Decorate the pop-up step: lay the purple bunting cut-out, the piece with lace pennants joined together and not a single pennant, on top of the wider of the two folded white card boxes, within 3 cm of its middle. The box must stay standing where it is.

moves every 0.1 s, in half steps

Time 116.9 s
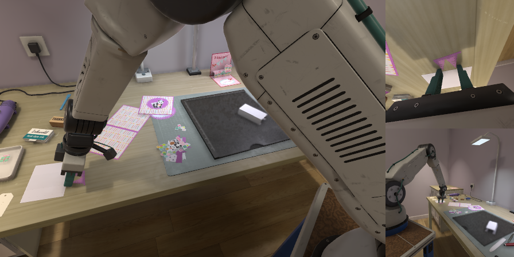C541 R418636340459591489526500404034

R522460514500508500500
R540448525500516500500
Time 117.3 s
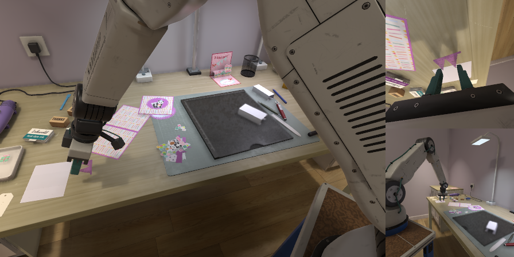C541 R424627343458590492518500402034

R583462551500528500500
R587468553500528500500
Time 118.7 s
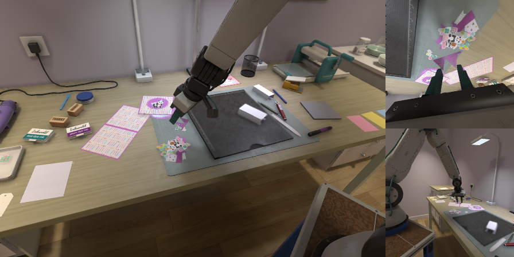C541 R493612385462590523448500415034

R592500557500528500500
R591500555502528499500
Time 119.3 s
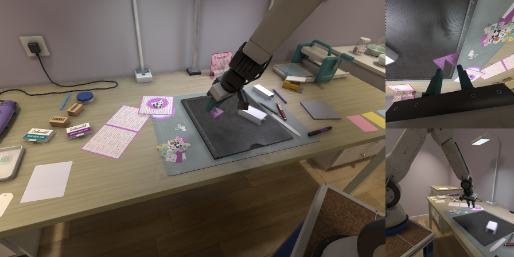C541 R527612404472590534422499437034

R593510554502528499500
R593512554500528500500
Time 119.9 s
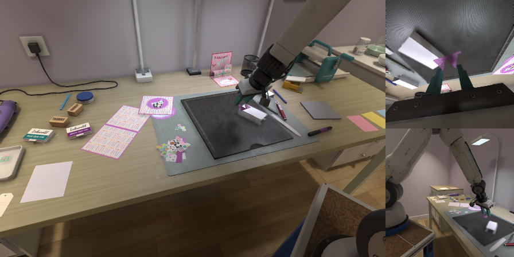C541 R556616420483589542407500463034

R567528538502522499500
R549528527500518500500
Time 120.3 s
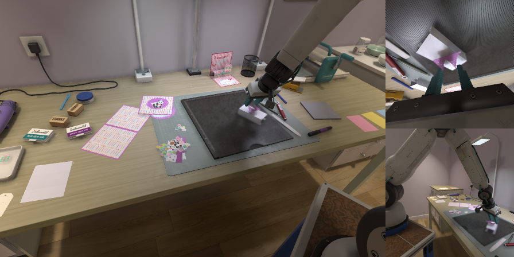C541 R569623428489589544403500477034

R505508504
hold
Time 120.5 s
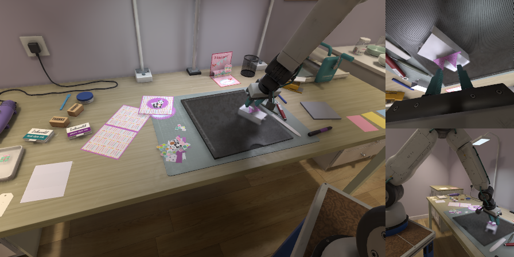C541 R570624428490589544403500477034

hold
hold
R503506500
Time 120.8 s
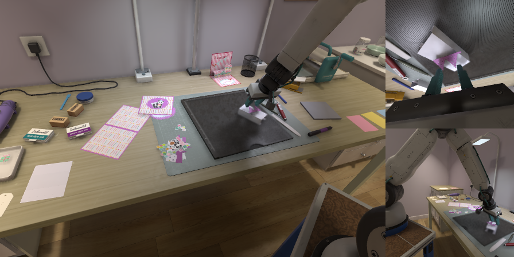C541 R570624428490589544403500477034

R503514500500500500511
hold
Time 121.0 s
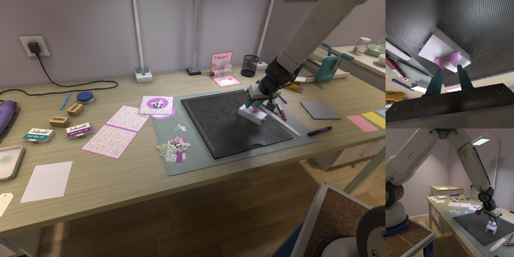C541 R571625429490589544403500477034

R500502500
hold
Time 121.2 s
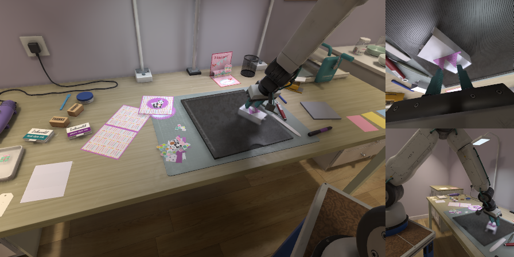C541 R571626429490589544403500477034

hold
hold
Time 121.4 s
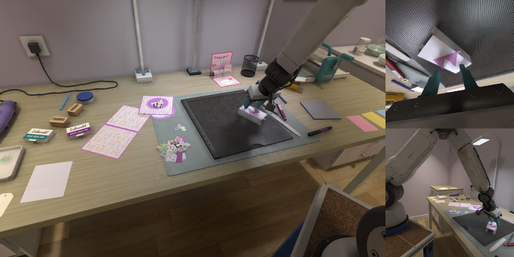C541 R571626429490589544403500477045

R500498500
R500488500
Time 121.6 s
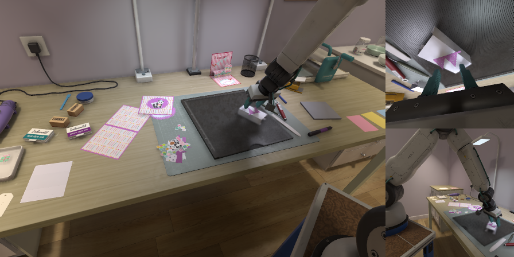C541 R571626429490589544403500477045

R500472497500500500540
R503446490500500500540
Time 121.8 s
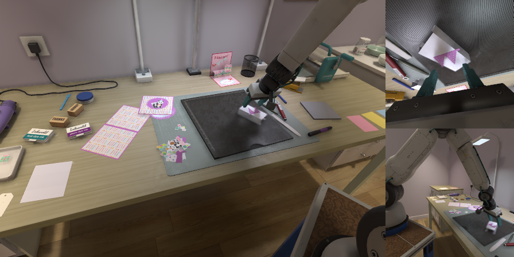C541 R571624429490589544403500477060

R506426484500500500535
R505416477
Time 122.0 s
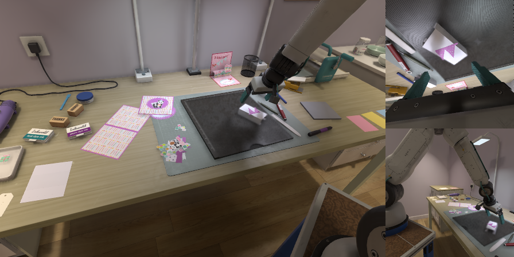C541 R571615427490589544403500477110

R506422474
R505442479
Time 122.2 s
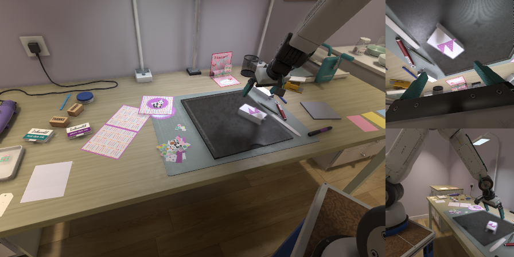C541 R572606424490589544403500477110

R503466488
R503486493
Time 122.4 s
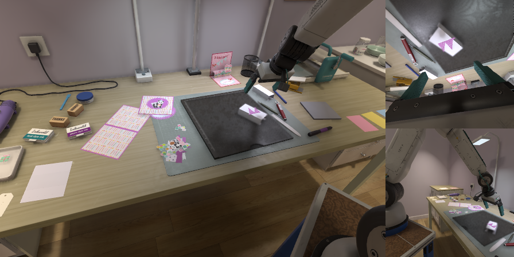C541 R572602422490589544403500477110

R500496497
hold
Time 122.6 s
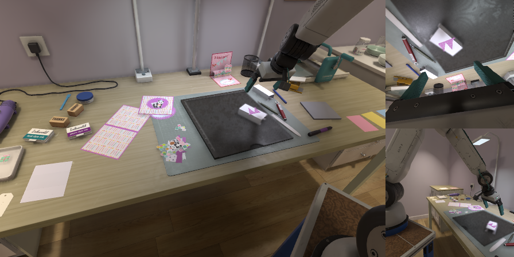C541 R572602422490589544403500477110

hold
hold
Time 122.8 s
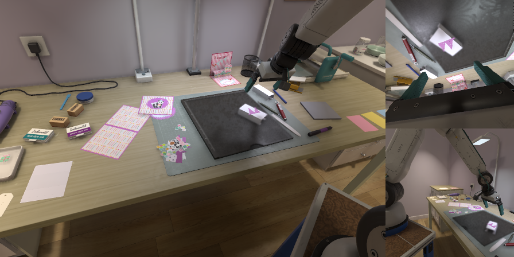C541 R572602422490589544403500477110

hold
hold
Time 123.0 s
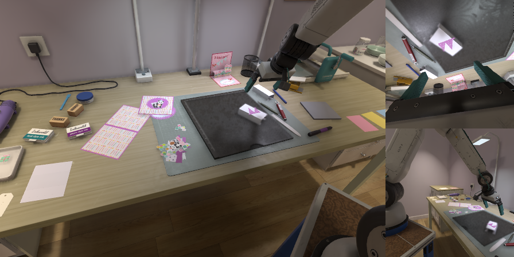C541 R572602422490589544403500477110

hold
hold
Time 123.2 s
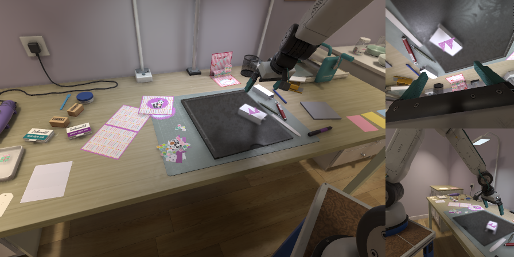C541 R572602422490589544403500477110

done
